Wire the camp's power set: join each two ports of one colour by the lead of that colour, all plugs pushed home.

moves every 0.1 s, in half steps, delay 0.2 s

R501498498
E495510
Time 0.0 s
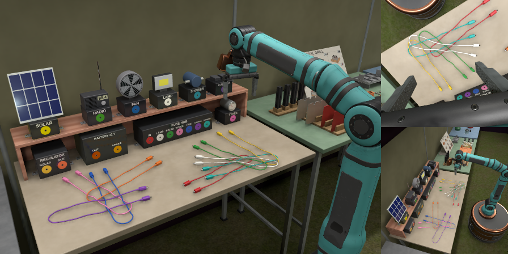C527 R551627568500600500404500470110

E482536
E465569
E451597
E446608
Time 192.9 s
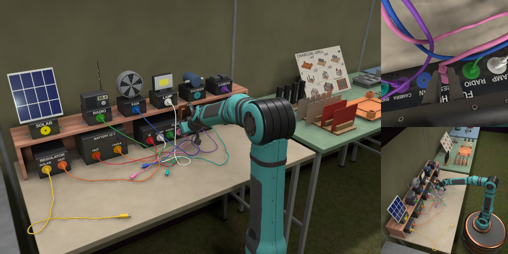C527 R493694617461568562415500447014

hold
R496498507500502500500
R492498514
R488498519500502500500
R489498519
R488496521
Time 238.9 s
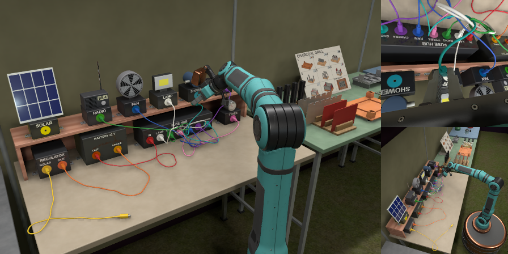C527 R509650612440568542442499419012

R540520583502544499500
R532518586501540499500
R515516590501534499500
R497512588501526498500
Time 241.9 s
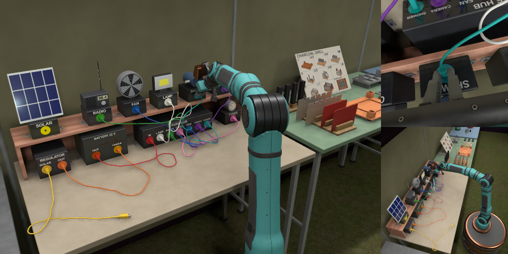C527 R511655647461568562415500447012

hold
R501498498500500500516
hold
hold
hold
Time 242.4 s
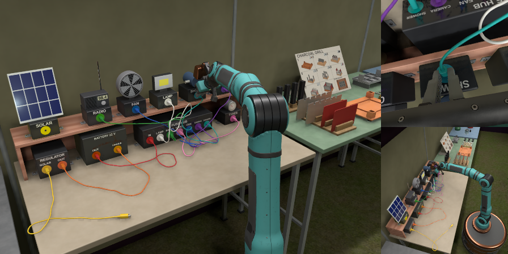C527 R511656647461568562415500447028

R501496494
R506490487
R513480472501502498500
R516470449501506498500
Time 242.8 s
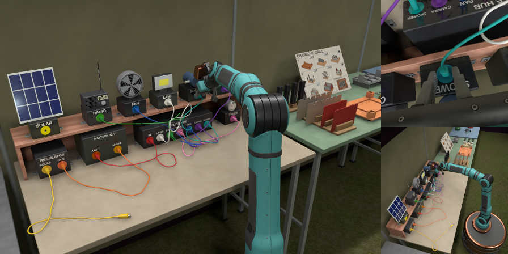C527 R512655646461568562415500447028

R513466423498512499500
R498472403498520499500
R484484393497526498506
R468498387496532498500
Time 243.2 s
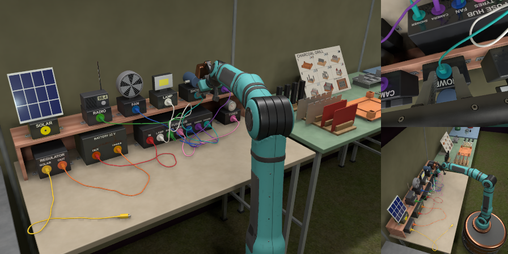C527 R514651635465569564412500452028

R457508383495536497500
R449514382495540498500
R442518380494544498500
R441522379494546498500
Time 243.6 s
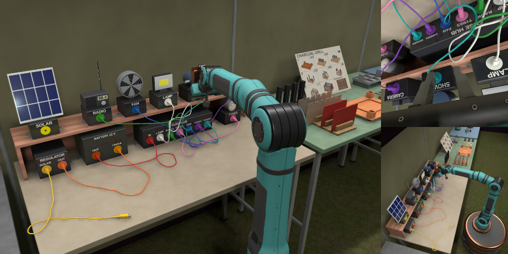C527 R507652616479571568404501470034

R439522378494546499500
R437524378494546501500
R438524379494546501500
R438524378494546502500
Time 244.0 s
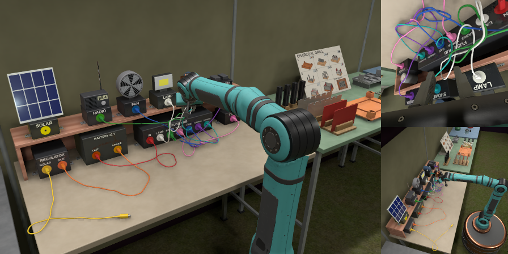C527 R495656593500573568400501500034

R438524376494548500500
R437524376494548501500
R436526375494548501500
R437526375492546502500
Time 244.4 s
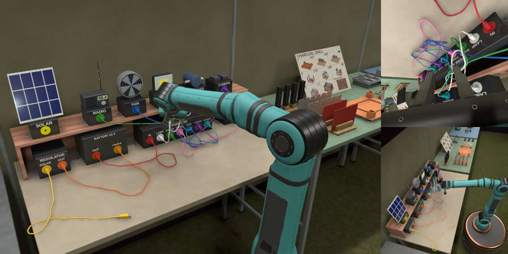C527 R486660575516575564403500524034

R435526374492546502500
R436526375493548503500
R434528374493548503500
R436526373493548504500
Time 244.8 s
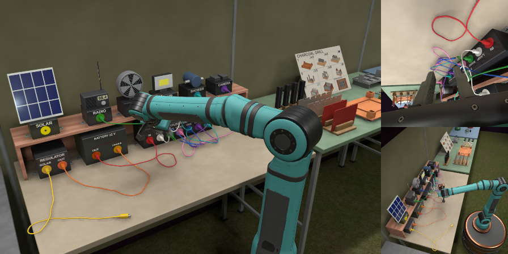C527 R475665554531577556413500549034

R436528372493546504500
R436528373494548505500
R435528373493548504500
R435526372491548506500
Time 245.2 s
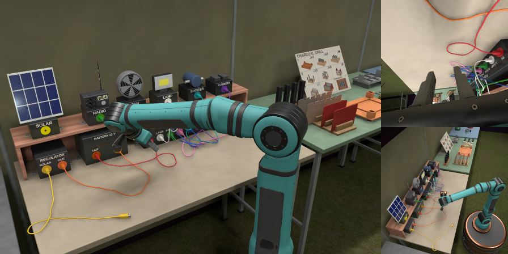C527 R462670530544579543432499573034

R435526371492548506500
R435528370492548507500
R433528372493548507500
R435532371492548509500
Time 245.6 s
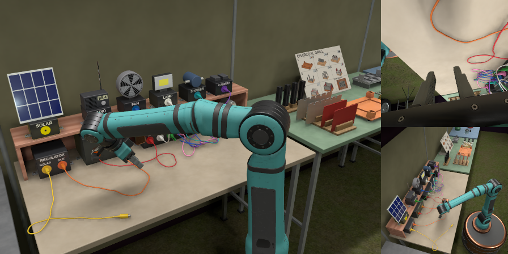C527 R451675509551581528454499589034

R439536373493546510500
R444544379494544509500
R453552391494542506500
R471552418495532503500
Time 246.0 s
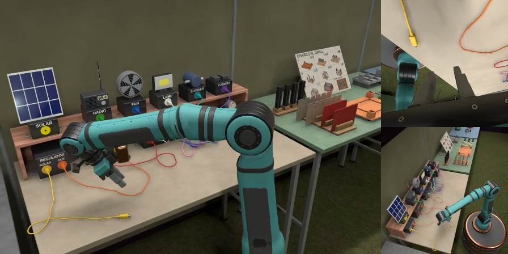C527 R442680491552584514475499597034

R487544449496520499500
R499528476
hold
hold
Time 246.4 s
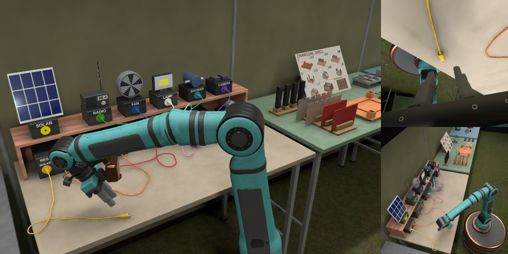C527 R438688480554584506489500599034

hold
R508506499500500498500
R516514500500500496500
R530530501501500490500
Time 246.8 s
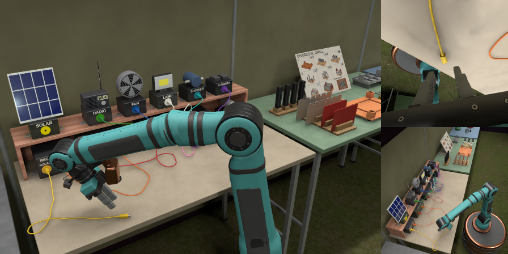C527 R439689480554584505490500599034

R538542504501500486500
R538550504502500484500
R532552503501500486500
R520544500501500490500
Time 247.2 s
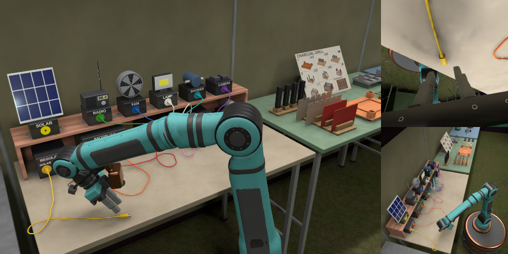C527 R444697480560580506490500599034

R512534499501500492500
hold
hold
R502500498
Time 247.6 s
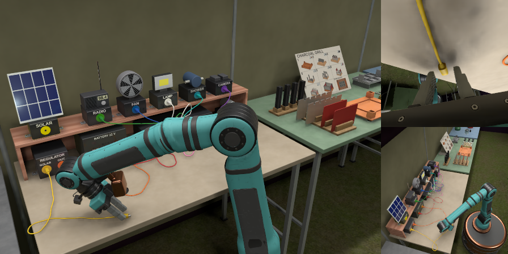C527 R446702481564577506490501599034

R502498498500500500466
hold
hold
hold
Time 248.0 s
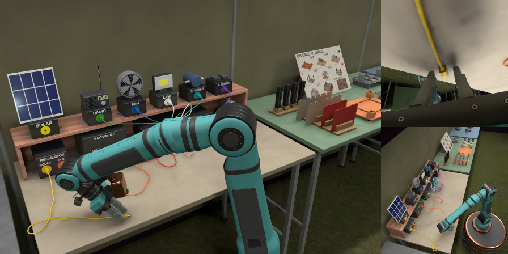C527 R446702480564576506490501599012

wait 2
R502484498500500504500
R500466500499500506500
R493440505499494510500
R485424513499486510500
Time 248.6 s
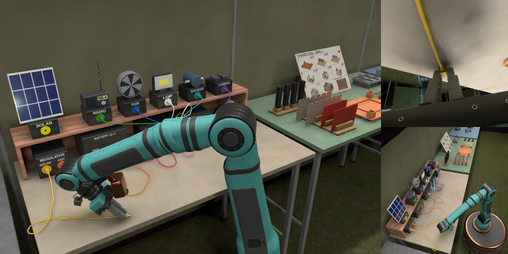C527 R446700480563577506490501599012

R469420523499476508500
R460428531502466502500
R451442536502460498500
R446454539503456497500
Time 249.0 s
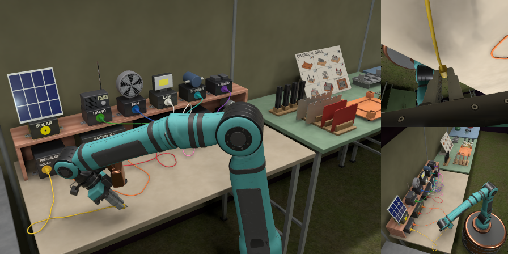C527 R442690483559580511481501598012

R444462542504454495500
R442468543505454493500
R442470542505452493500
R441470544505452496500
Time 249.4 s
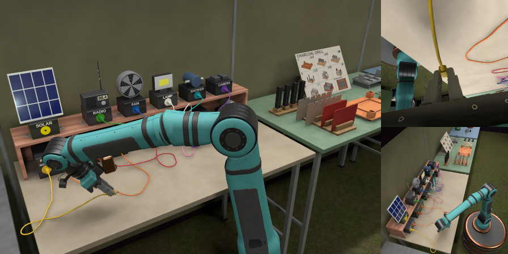C527 R433682490556579526457501590012

R441470543504452498500
R439470545501452498500
R440472544500452500500
R439472544501452501500
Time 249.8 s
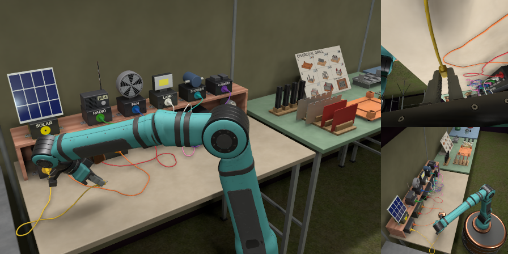C527 R421677499547576544431501572012

R440472544501452501500
R440470543501450502500
R440470544501450502500
R439472543501450502500
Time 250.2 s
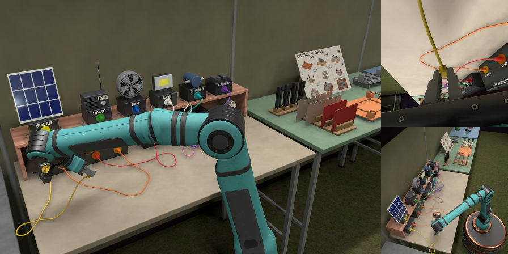C527 R412673505535576554416501554012

R439472543501452502500
R437472543501452502500
R438472543501452502500
R438470542500450502500
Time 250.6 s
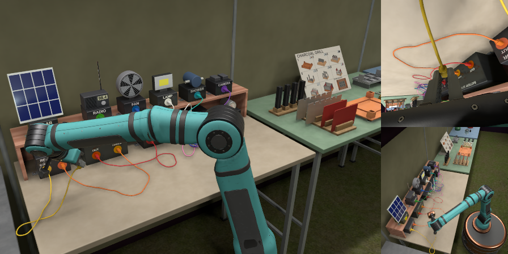C527 R401669513518576562404501527012

R438470541500450502500
R438470543500450502500
R439470542500452502500
R438470541500452502500
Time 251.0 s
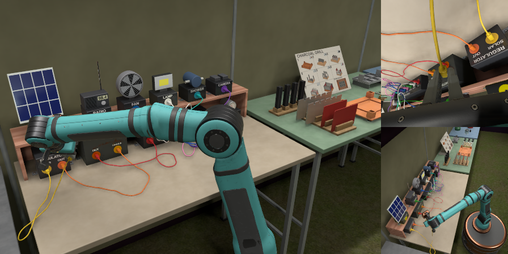C527 R390664520500577564400501499012

R439472543502454502500
R438472548502454502500
R437474552501456502500
R434476558499460502500
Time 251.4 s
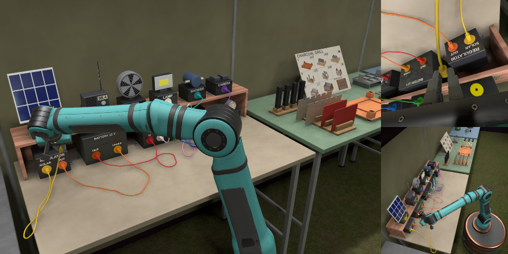C527 R379660527483576562404501472012

R435480564499466502500
R441482569499476502500
R453488559501484503500
R468492546
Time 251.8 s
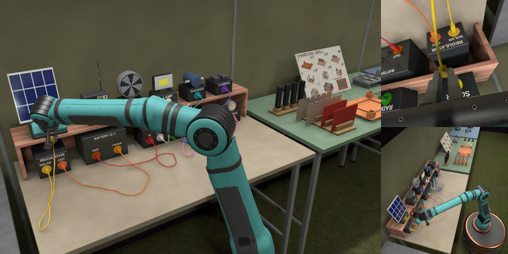C527 R368657537469577556413501451012

R483494527
R494494513
hold
hold
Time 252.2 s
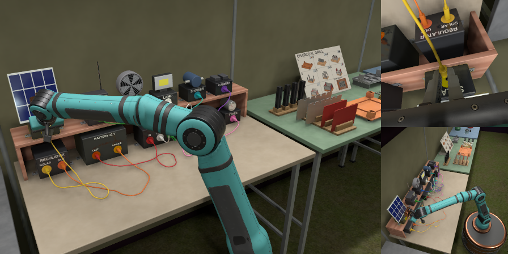C527 R362656545466576555415500447012

hold
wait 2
R499496506
R494496513
R491496518
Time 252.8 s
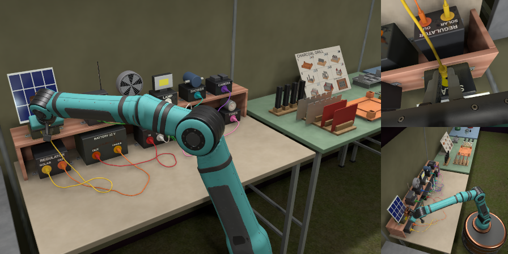C527 R362656545466576555415500447012

R490496520
R488496519
R489498521501498503500
R487500525504498505500
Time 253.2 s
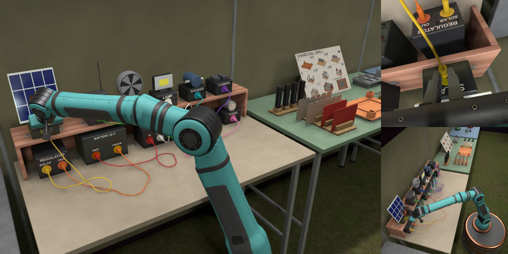C527 R360656549466576555415500447012

R485502528507498504500
R484502525507500504500
R486502522507500504500
hold
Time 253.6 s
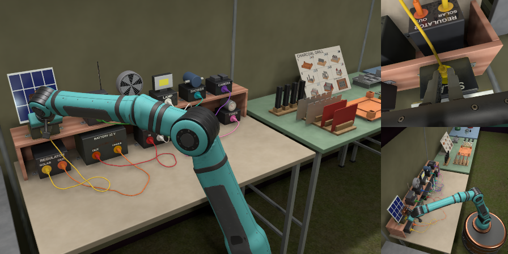C527 R359656550465576555416500446012

R487502520
R491500514506500506500
R497500505502500504500
R500498500501500503500
R504498498
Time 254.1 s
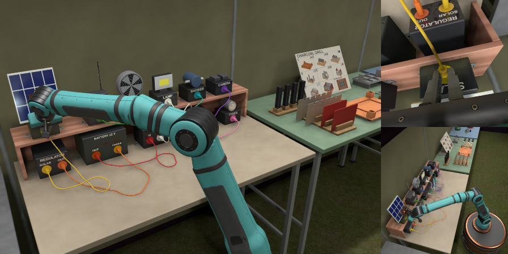C527 R359656550466576555416500446012

R504498498502500501500
hold
hold
hold
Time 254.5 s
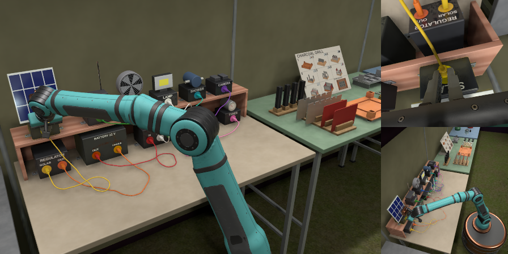C527 R359656550465576555416500446012

R503498499500500500516
hold
R504496498
hold
R507490493
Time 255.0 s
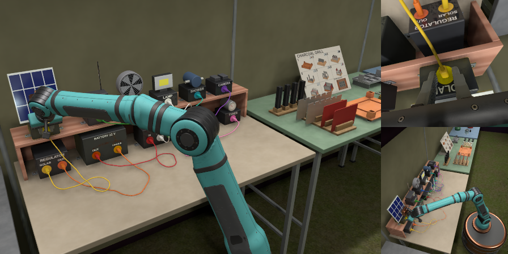C527 R359656550465576555416500446028

R514484483
R528470471
R549456460502500501500
R570446457
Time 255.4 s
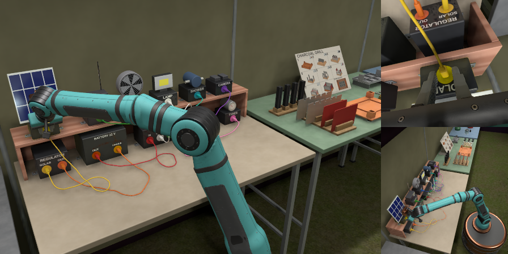C527 R360655549465576555416500446028

R589444462503500502500
R600444469505500503532
R608446476505500503500
R614446481507500504500
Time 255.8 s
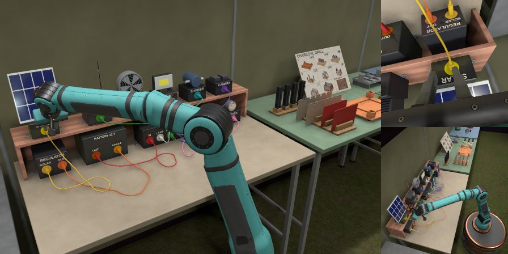C527 R374645542464575556416500446037

R618446483507502504500
R624446484507502504500
R626446488507500504500
R630448490507500504500
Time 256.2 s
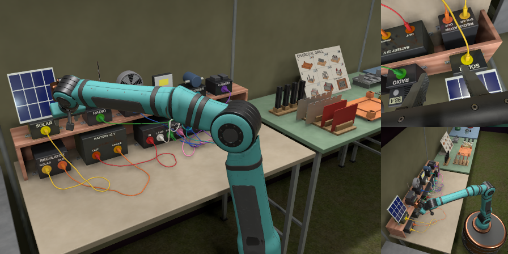C527 R393637539462571559415500447060

R633446492507500504500
R634446490507502504500
R636446491507502504500
R636446491508502505500
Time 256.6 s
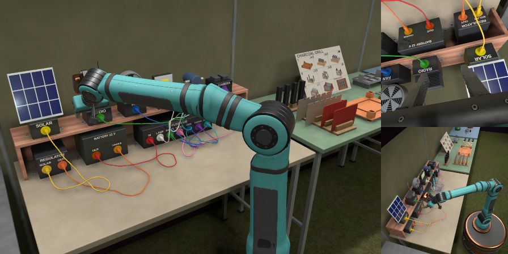C527 R412629538461568561416500446060

R637446492508500505500
R637446492508500505500
R637448492507500504500
R637448492508500503500
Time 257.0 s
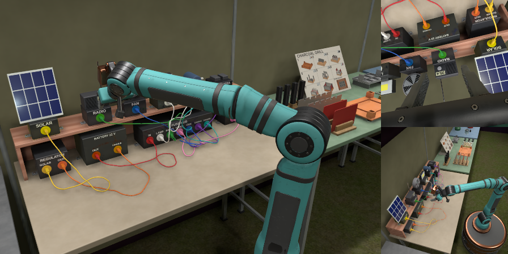C527 R438619536458564565415499447060

R636446491510502504500
R633448492508502505500
R629448491508502505500
R610456494
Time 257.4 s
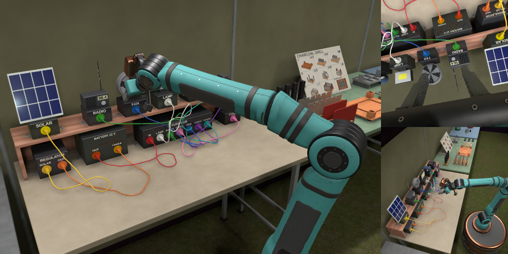C527 R460611535457559568415500447060

R584466494503500502500
R552478497
R525488497503500499500
hold
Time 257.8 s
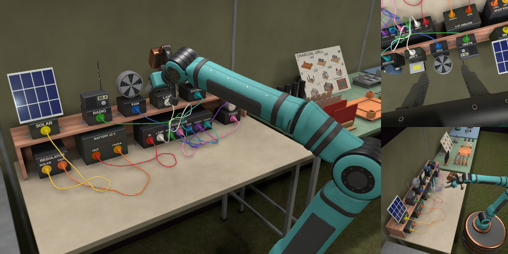C527 R476605535456557569415499447060

hold
R501498498
hold
hold
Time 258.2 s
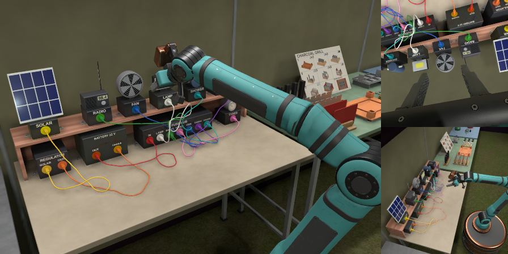C527 R477604535456556570415500447060

hold
hold
hold
hold
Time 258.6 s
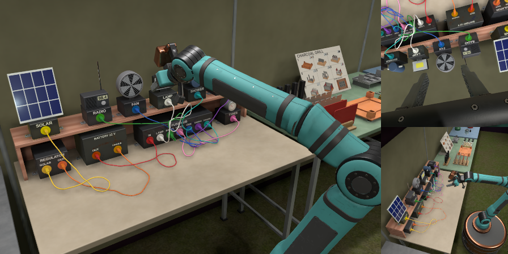C527 R478604535456556570415500447060

hold
hold
hold
hold
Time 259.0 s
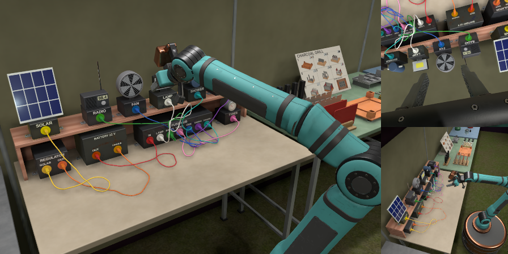C527 R477604535456556570415500447060

done
